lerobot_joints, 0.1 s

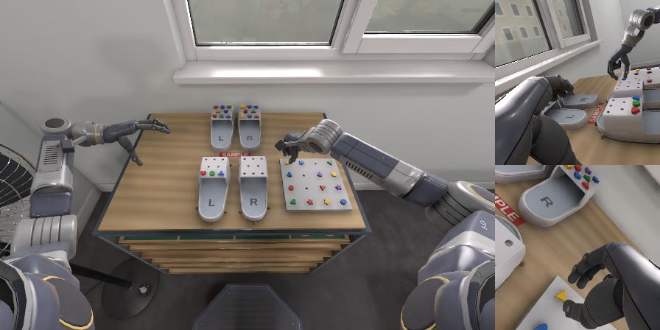R joints 44 67 -90 88 44 -58 40, 578 -154 68, 1 1 -100, 98 20 1, 22, tips 15 28 125, 24 65 126, 7 66 125, -10 40 66, -21 39 59. L joints 49 58 -38 43 105 -99 -65, 543 297 156, -8 -65 -76, -52 68 -53, 96, tips 15 23 117, 21 -116 118, 4 -117 119, -12 -117 115, -28 -114 95. Torso joints 542. Base. Head 0 52. Camera 109 0 622, 61 0 -79, 0 -100 0
{"right_j1.pos": 44.2, "right_j2.pos": 67.2, "right_j3.pos": -90.4, "right_j4.pos": 88.5, "right_j5.pos": 44.3, "right_j6.pos": -58.2, "right_j7.pos": 40.0, "right_grip.pos": 23, "right_thumb_x.pos": 15.0, "right_thumb_y.pos": 28.1, "right_thumb_z.pos": 124.5, "right_index_x.pos": 23.7, "right_index_y.pos": 64.9, "right_index_z.pos": 125.5, "right_middle_x.pos": 6.6, "right_middle_y.pos": 65.7, "right_middle_z.pos": 125.4, "right_ring_x.pos": -9.9, "right_ring_y.pos": 40.1, "right_ring_z.pos": 65.9, "right_little_x.pos": -21.4, "right_little_y.pos": 39.2, "right_little_z.pos": 59.4, "left_j1.pos": 48.6, "left_j2.pos": 57.8, "left_j3.pos": -38.2, "left_j4.pos": 42.7, "left_j5.pos": 105.1, "left_j6.pos": -99.3, "left_j7.pos": -65.5, "left_grip.pos": 100, "left_thumb_x.pos": 15.2, "left_thumb_y.pos": 23.1, "left_thumb_z.pos": 117.3, "left_index_x.pos": 21.4, "left_index_y.pos": -115.9, "left_index_z.pos": 118.0, "left_middle_x.pos": 4.0, "left_middle_y.pos": -116.9, "left_middle_z.pos": 119.5, "left_ring_x.pos": -12.2, "left_ring_y.pos": -117.0, "left_ring_z.pos": 115.4, "left_little_x.pos": -27.7, "left_little_y.pos": -114.1, "left_little_z.pos": 95.0, "t1.pos": 541.9, "forward.pos": 0.0, "left.pos": 0.0, "turn_left.pos": 0.0, "pan.pos": -0.1, "tilt.pos": 51.9}

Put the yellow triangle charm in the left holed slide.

{"right_j1.pos": 44.2, "right_j2.pos": 65.5, "right_j3.pos": -91.3, "right_j4.pos": 87.8, "right_j5.pos": 42.1, "right_j6.pos": -56.7, "right_j7.pos": 40.5, "right_grip.pos": 23, "right_thumb_x.pos": 14.9, "right_thumb_y.pos": 28.2, "right_thumb_z.pos": 124.5, "right_index_x.pos": 23.7, "right_index_y.pos": 64.8, "right_index_z.pos": 125.5, "right_middle_x.pos": 6.6, "right_middle_y.pos": 66.1, "right_middle_z.pos": 125.4, "right_ring_x.pos": -9.9, "right_ring_y.pos": 40.1, "right_ring_z.pos": 66.0, "right_little_x.pos": -21.2, "right_little_y.pos": 39.2, "right_little_z.pos": 59.5, "left_j1.pos": 48.6, "left_j2.pos": 57.8, "left_j3.pos": -38.2, "left_j4.pos": 42.7, "left_j5.pos": 105.1, "left_j6.pos": -99.3, "left_j7.pos": -65.5, "left_grip.pos": 100, "left_thumb_x.pos": 15.1, "left_thumb_y.pos": 23.0, "left_thumb_z.pos": 117.4, "left_index_x.pos": 21.4, "left_index_y.pos": -116.6, "left_index_z.pos": 117.3, "left_middle_x.pos": 4.1, "left_middle_y.pos": -116.9, "left_middle_z.pos": 119.4, "left_ring_x.pos": -12.2, "left_ring_y.pos": -117.2, "left_ring_z.pos": 115.3, "left_little_x.pos": -27.7, "left_little_y.pos": -113.9, "left_little_z.pos": 94.7, "t1.pos": 541.9, "forward.pos": 0.0, "left.pos": -0.1, "turn_left.pos": 0.0, "pan.pos": -0.2, "tilt.pos": 51.9}
